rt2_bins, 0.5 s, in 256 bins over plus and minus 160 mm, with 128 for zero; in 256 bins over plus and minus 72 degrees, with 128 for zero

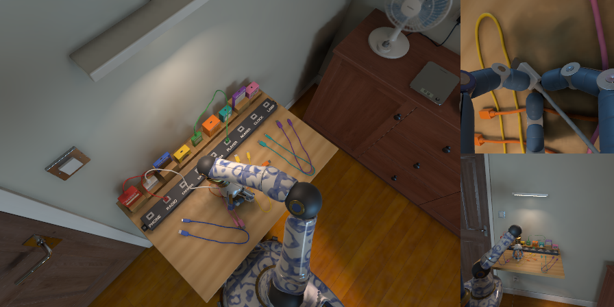R 363 -157 6, -53 -20 -82, 77 30 -57, 16, tips 0 -17 133, 14 6 132, -15 5 132. Base. Camera 236 71 1052, 26 -29 -92, -73 -68 0

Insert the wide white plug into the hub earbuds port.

0 130 129 126 128 128 128 253 128 133 129 125 126 128 132 125 128 128 128 128
